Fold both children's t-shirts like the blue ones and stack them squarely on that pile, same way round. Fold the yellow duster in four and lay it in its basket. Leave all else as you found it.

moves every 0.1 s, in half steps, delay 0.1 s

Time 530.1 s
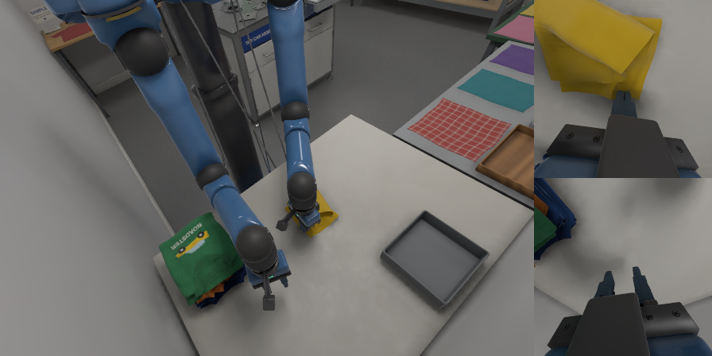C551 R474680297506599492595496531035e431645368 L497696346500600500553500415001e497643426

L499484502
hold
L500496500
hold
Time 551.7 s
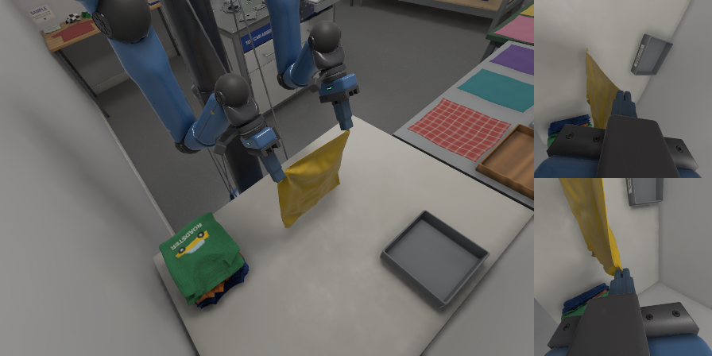C551 R484628346533585459553447433002e413632399 L532627384521584450560449438001e497632467

hold
hold
hold
hold
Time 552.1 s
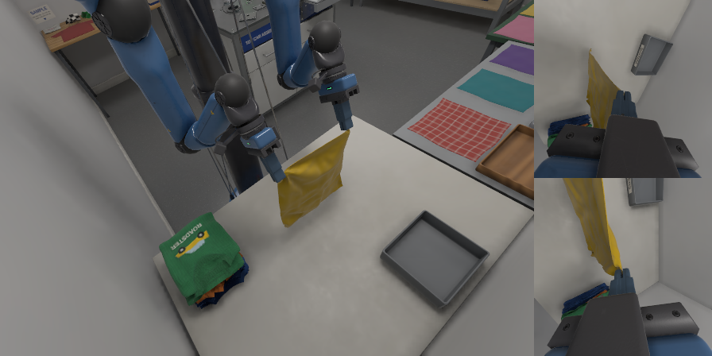C551 R484628346533585459553447433002e413632399 L532627384521584450560449438001e497632467

hold
hold
hold
hold
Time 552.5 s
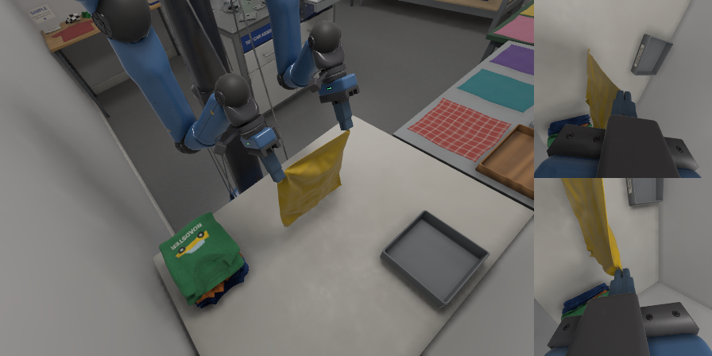C551 R484628346533585459553447433002e413632399 L532627384521584450560449438001e497632467

hold
hold
hold
hold
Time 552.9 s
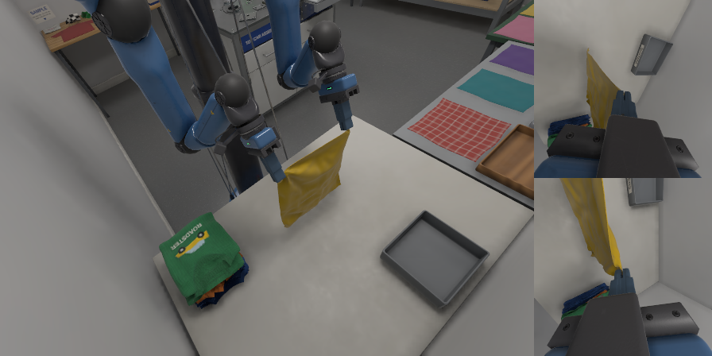C551 R484628346533585459553447433002e413632399 L532627384521584450560449438001e497632467

hold
hold
hold
R500510500502500501500 L499510502
R501520498 L502520501501500503500
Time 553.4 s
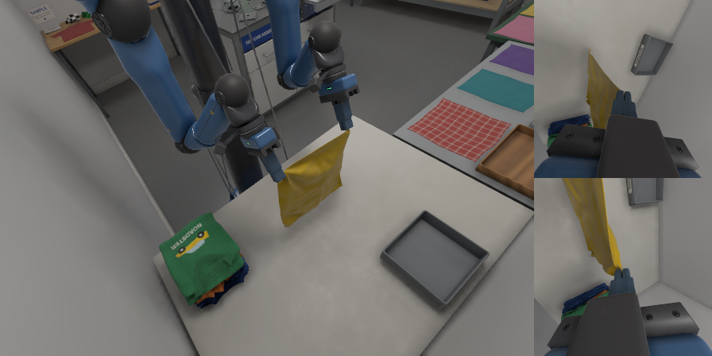C551 R484628346533585459553447433002e413632399 L532627384521584450560449438001e497632467

R502528496504500502500 L504530500503502504500
R503536495504500505500 L505536498503502504500
R509540487506500505500 L510540489503500504500
R516540479506500505500 L516540481504500505500
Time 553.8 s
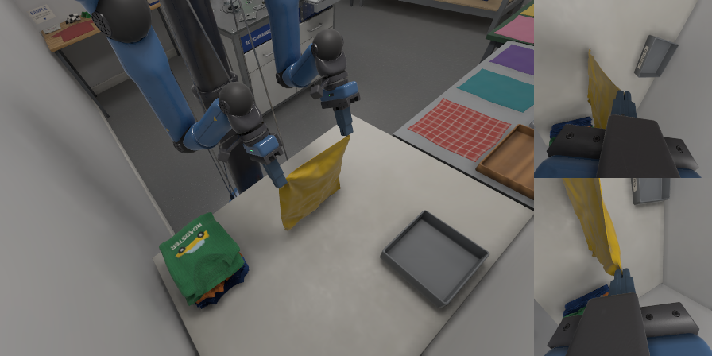C551 R484634346531587461554450432002e411632400 L532634384518586452560451437001e496632470

R520538474504500505500 L522538475506502505500
R523538474504502505500 L523538474505502503500
R522536475505500503500 L521536473505500503500
R520534474505500503500 L520534474504500505500
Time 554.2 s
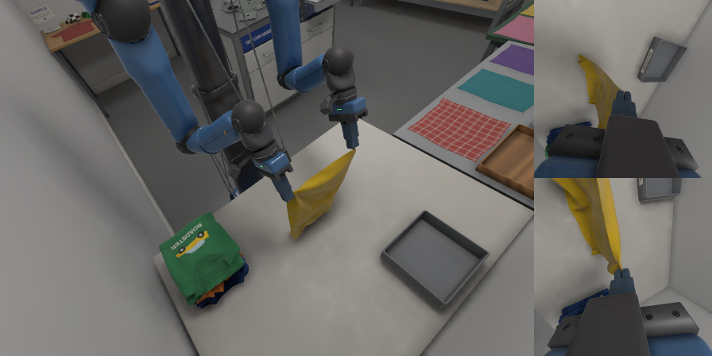C551 R488643340527590465555456430002e415632398 L536643379515588455561456434001e497632467

R521534473 L523532474503502504500
R523532474503500504500 L523534474504502502500
R523532474504500505500 L523534474504500502500
R523532474505500503500 L524532472503500504500
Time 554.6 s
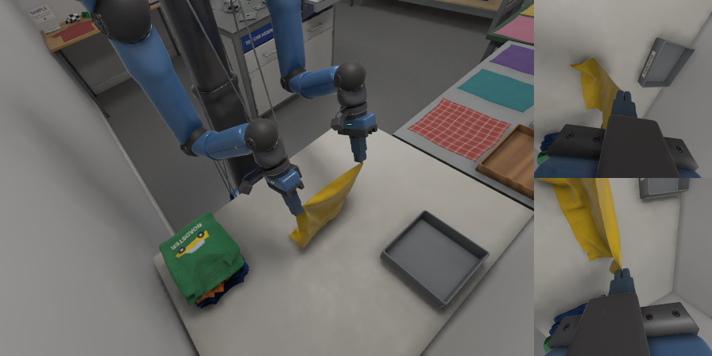C551 R493651334525591468556459428002e419632395 L541651372512590458562460432001e500632461

R524532472504500502500 L524532472503500504500
R522532471504500502500 L523532474504500502500
R521534473 L523532474504502502500
R524532472501500503500 L524532472504502502500
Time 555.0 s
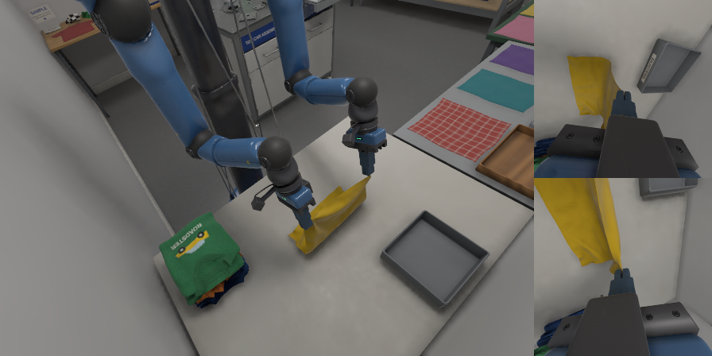C551 R498659328523593471557463427002e425631390 L546658366510591461563463431001e504631455

R524530472503500504500 L525530470504500502500
R524528472504500502500 L524530472
R524526472502500501500 L524526472501500503500
R521522473502500501500 L521522473
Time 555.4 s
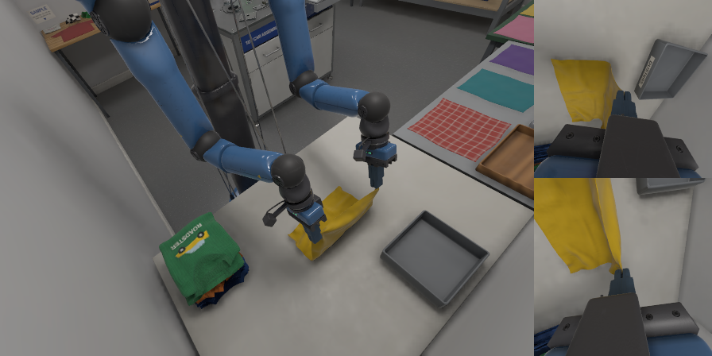C551 R504666321521594473558466426002e430629385 L552666359509592463563466430001e508630448

R517516480502500501500 L517516480502500501500
R512510486502500501500 L512510486
R505506494 L506504492
hold
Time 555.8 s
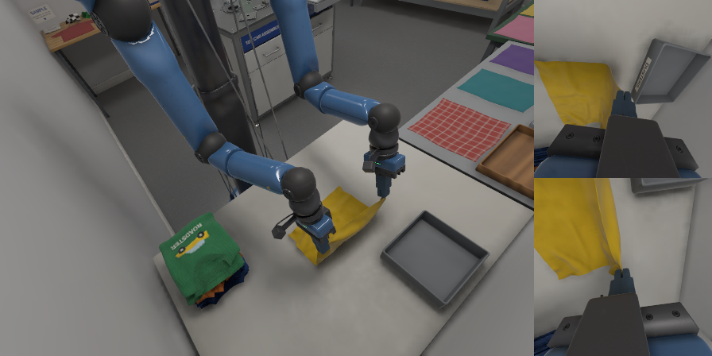C551 R507670316520595475558467426002e434628381 L556670354507593464563468429001e511628443

R500498500
hold
hold
R499500502
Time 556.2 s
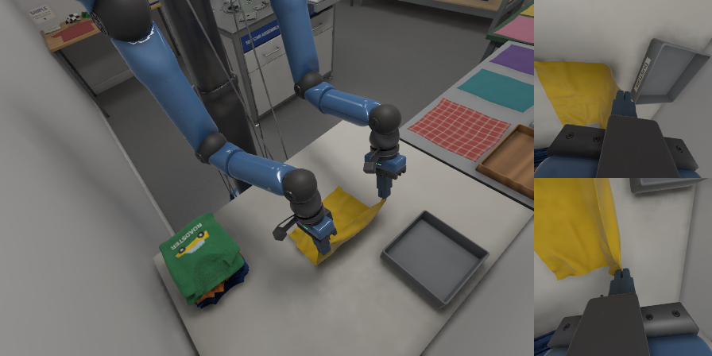C551 R508670316520595475558467426002e435627381 L556670354507593464563468430001e511628443

R495498506498500499500 L495498506
R490496511496500498500 L488498514496500498500
R485496515493500496500 L483496520496500495500
R481498519492500494500 L478496525494498495500
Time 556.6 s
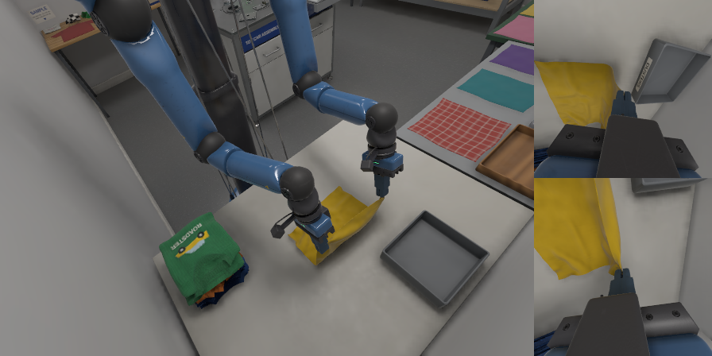C551 R506670317521594473558465426002e433628382 L554670356508592463563466430001e510629445

R479498523492500494500 L474498527492498494500
R476500524492500494500 L474500529493498492500
R477504522492500494500 L474504527493498492500
R480510521492500494500 L476510528492500494500
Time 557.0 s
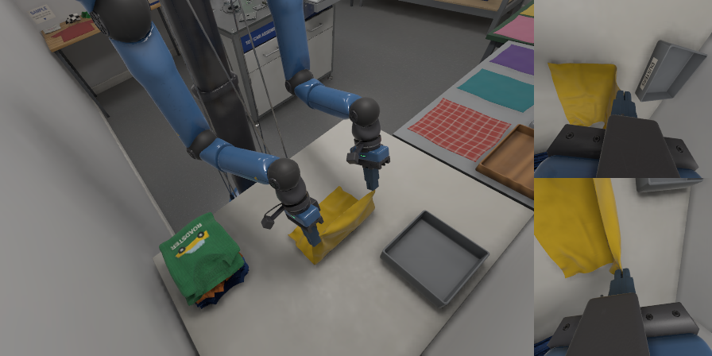C551 R502670322526591467556458429002e425631389 L549669362514590458562459433001e504631455

R480516521492502494500 L476516528492500494500
R480518521492502494500 L476520528492498494500
R482520522492500494500 L477522526492498494500
R482522522492500494500 L478524525492498494500
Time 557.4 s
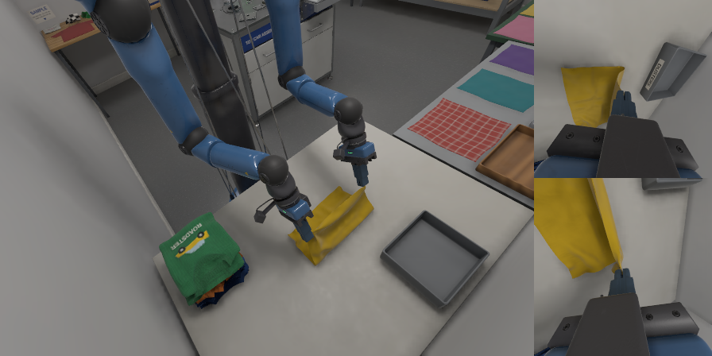C551 R497674327530587461554451431002e417632396 L544673369518586453560452436001e498632466

R483526520492500494500 L482526522492498494500
R483528520492500494500 L483530520492498494500
R483532520492500494500 L484532519492498494500
R485534519493500492500 L486532518492498494500
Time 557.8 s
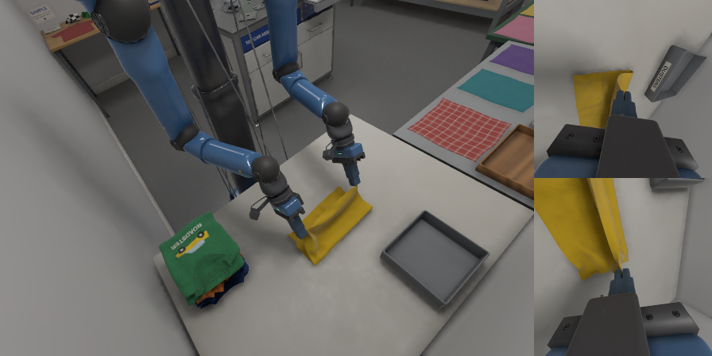C551 R494680332534583456551444435002e408632402 L540680374523582448559445440001e493631476

R486534518492498494500 L486534518492498494500
R487534516494500495500 L487534516494498495500
R489532512494500495500 L488532514495500497500
R490530511496500495500 L490530511495500497500
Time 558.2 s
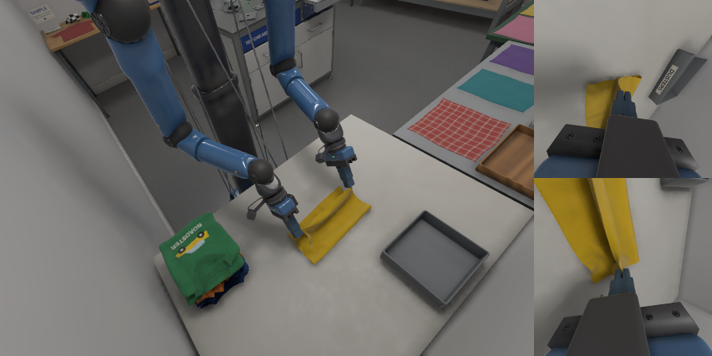C551 R491687336538579451549438438002e402631406 L537687377527578444557440444001e490630483

R491526509497500496500 L494526508496498495500
R495518504496500498500 L495518504
R498508504 L498510504498500499500
R499502502
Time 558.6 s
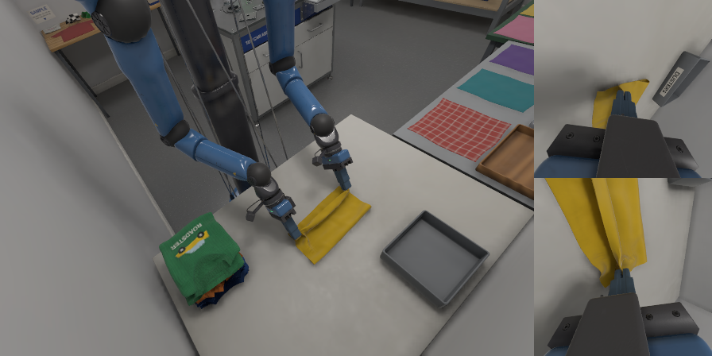C551 R489692337539577449547436440002e399630407 L535692379529576442556437446001e490629485

hold
hold
R499500502499500497500 L497500505
R495502504 L494500511498500499500
R493504510497500496500 L491502513496498498500
